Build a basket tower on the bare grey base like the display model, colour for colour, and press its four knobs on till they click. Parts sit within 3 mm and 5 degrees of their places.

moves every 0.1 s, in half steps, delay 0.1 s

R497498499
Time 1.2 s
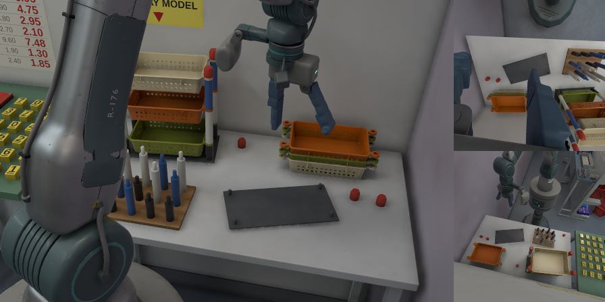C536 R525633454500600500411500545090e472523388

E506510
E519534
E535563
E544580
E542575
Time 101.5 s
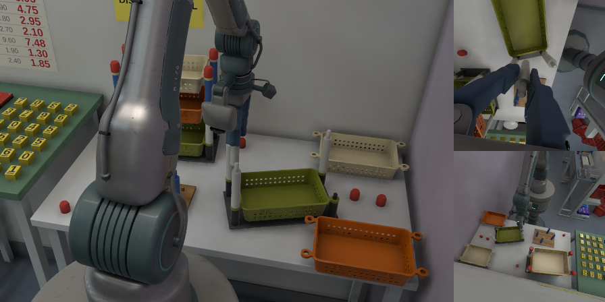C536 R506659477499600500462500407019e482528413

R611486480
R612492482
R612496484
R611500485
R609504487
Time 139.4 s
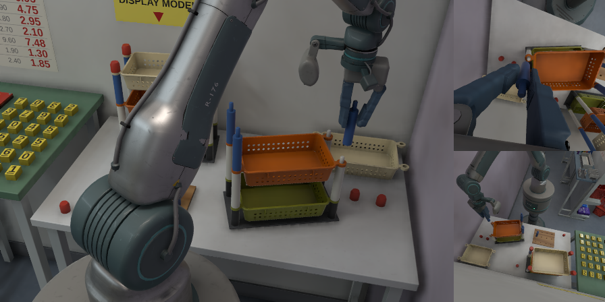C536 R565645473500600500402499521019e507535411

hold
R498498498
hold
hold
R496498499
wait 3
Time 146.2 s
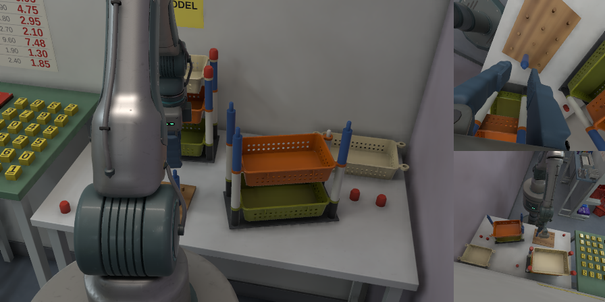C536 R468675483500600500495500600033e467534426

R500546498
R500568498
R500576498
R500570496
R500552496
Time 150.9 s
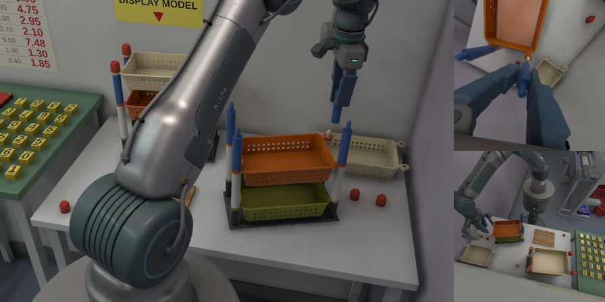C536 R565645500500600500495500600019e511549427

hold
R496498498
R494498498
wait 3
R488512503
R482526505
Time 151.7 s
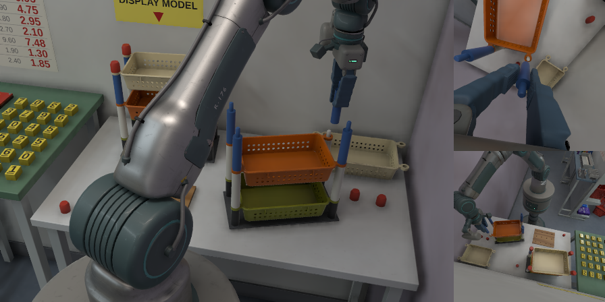C536 R565645500500600500495500600019e511549427

R484528503
R494520502
R498518498
R498520498
R498522498
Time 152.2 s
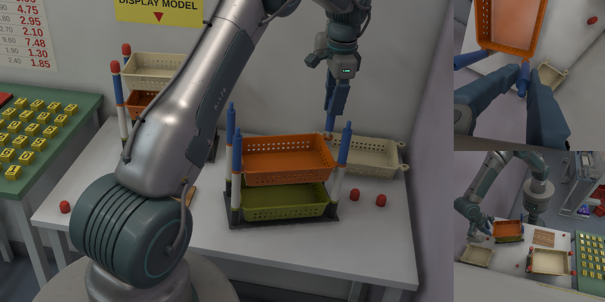C536 R562652501500600500495500600019e511550429

R498520500
R498512498
hold
hold
hold
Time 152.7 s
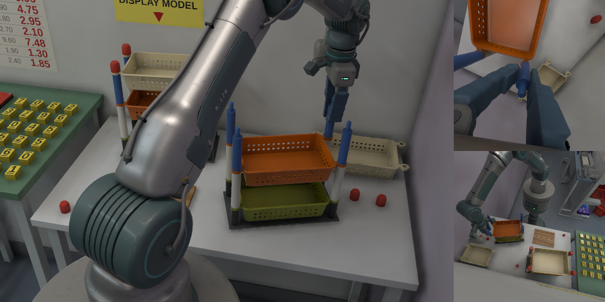C536 R562656500500600500495500600019e512552430

hold
hold
R498500500500500500510
R498498500
hold
hold
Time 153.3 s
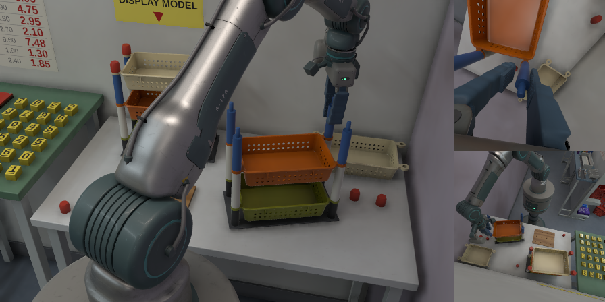C536 R562656501500600500495500600030e512552430

hold
hold
hold
hold
R498478500
R496456502
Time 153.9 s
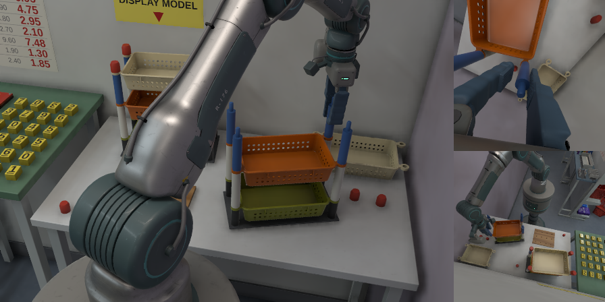C536 R562656501500600500495500600030e512552430

R496434500
R498426498500500500495
R502432500500502500500
R508452502
R524478509502504500500
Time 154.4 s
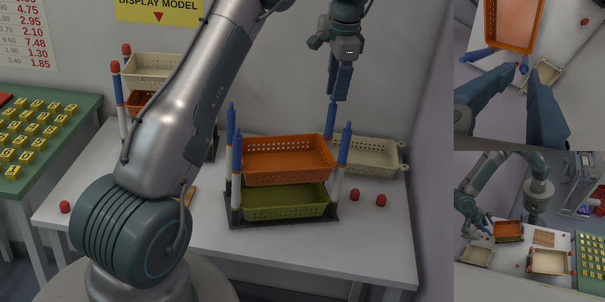C536 R563640501500600500496500600025e510548427

R543504516504506500500
R559532524504510498500
R568552527506514498500
R566568526508516498500
R563576522508516498500
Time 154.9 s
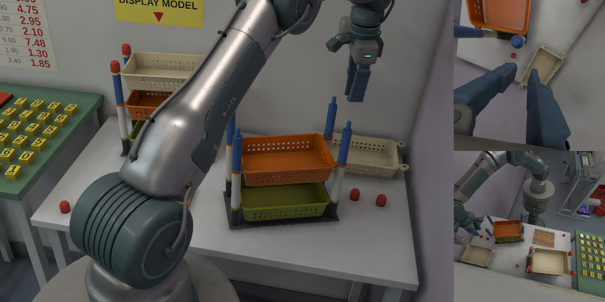C536 R577646507500600504504496600025e517558431

R553584521508516497500
R542592518508516499500
R530596514510516499500
R522598509508514499500
R509596502506508497500
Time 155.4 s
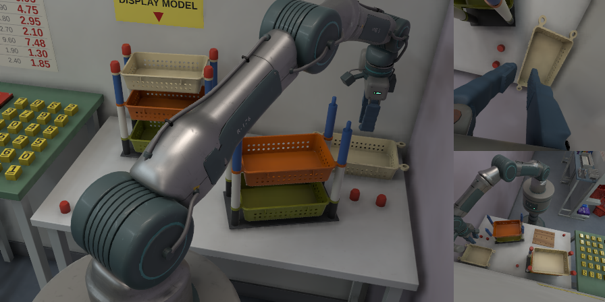C536 R589671512502599510519490598025e528576436

R500590500
R496566499
R496542501
R496520499
hold
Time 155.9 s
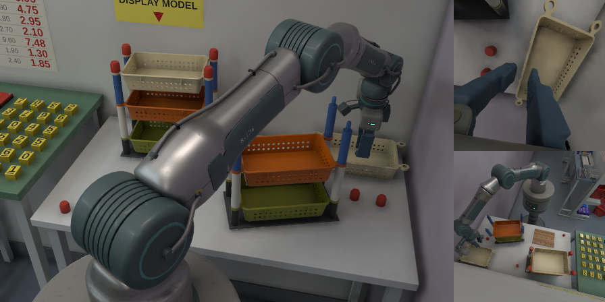C536 R590689513503599512521488597025e531587439

hold
hold
R498522498
R498548498500502500500
R498558498
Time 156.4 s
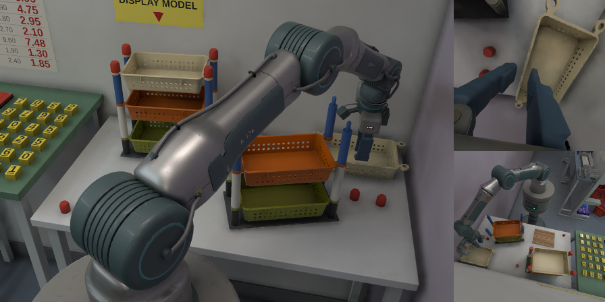C536 R590693513503599512521488597025e531588439

R498548502
R498534500
R496522499500500500476
R497508497
R497502495
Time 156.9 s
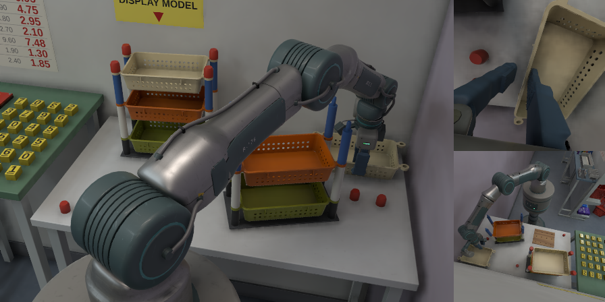C536 R590704513503599512522488597025e532597441

hold
hold
hold
hold
hold
R496478499
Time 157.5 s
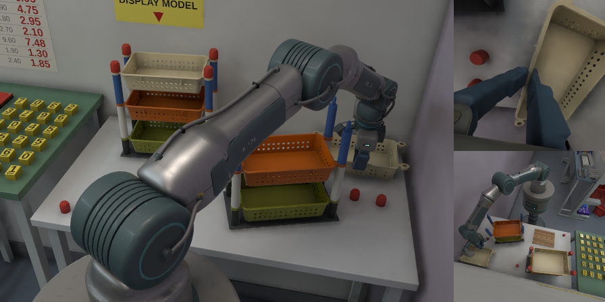C536 R590704513503599512522488597005e532596441

R496456499
R498428499
R497410497
R498396499
R498390499
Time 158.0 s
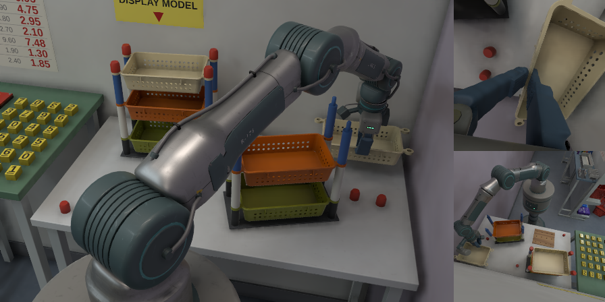C536 R590689513503599512522488597005e531588439

R496386499
R496386499
R496386499
R498388499
R495394495500498500500
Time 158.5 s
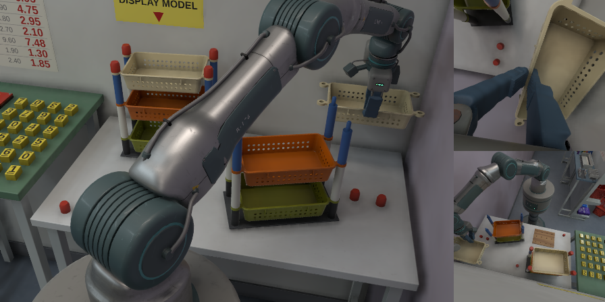C536 R590659513503599512522488597005e527574435

R488402491500496500500
R468410478502492500500
R450418466502490500500
R433426452502490500500
R425438444500488502500
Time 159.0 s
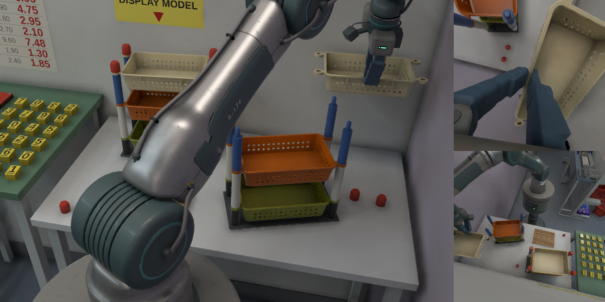C536 R583636507503599513516487598005e521558429

R420450440500486502500
R417458438500486502500
R413466437500488500500
R411472435500488500500
R410478433500486502500
